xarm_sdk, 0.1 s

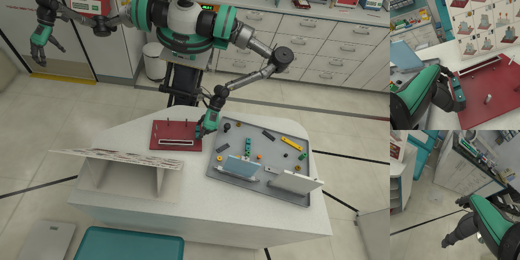R 399 -521 221, -1 0 -100, 98 -20 -1, 96, tips 15 -12 123, 21 106 124, 4 106 125, -13 107 122, -28 104 102. L 476 214 50, 11 -37 -92, -96 -27 -1, 46, tips 15 -5 124, 15 -87 125, 6 -45 63, -10 -43 56, -22 -42 51. Base. Camera 1013 278 868, -55 -8 -83, -26 96 8
right.set_servo_cartesian([398.9, -521.0, 221.4, -179.4, 0.3, 78.6])
right.set_gripper_position(850)
right.move_thumb(15.0, -12.1, 123.1)
right.move_index(21.1, 105.7, 124.2)
right.move_middle(4.0, 106.3, 125.3)
right.move_ring(-12.5, 106.7, 121.6)
right.move_little(-28.1, 104.4, 102.2)
left.set_servo_cartesian([476.0, 214.4, 50.3, -179.6, -22.4, -74.7])
left.set_gripper_position(410)
left.move_thumb(15.3, -4.7, 124.3)
left.move_index(15.3, -87.0, 125.1)
left.move_middle(6.1, -44.9, 63.1)
left.move_ring(-10.0, -43.1, 55.6)
left.move_little(-21.8, -41.8, 51.0)
base.move(0.0, 0.0, 0.0)

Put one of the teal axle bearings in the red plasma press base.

right.set_servo_cartesian([398.8, -520.8, 221.5, -179.4, 0.3, 78.6])
right.move_thumb(14.9, -12.0, 123.1)
left.set_servo_cartesian([476.4, 215.2, 36.8, -179.6, -22.4, -74.6])
left.set_gripper_position(275)
left.move_thumb(15.3, -14.7, 124.3)
left.move_index(15.2, -77.4, 125.1)
left.move_middle(6.2, -45.0, 63.1)
left.move_ring(-10.1, -43.4, 55.4)
left.move_little(-21.4, -41.8, 51.0)
base.move(0.1, -0.2, 0.0)
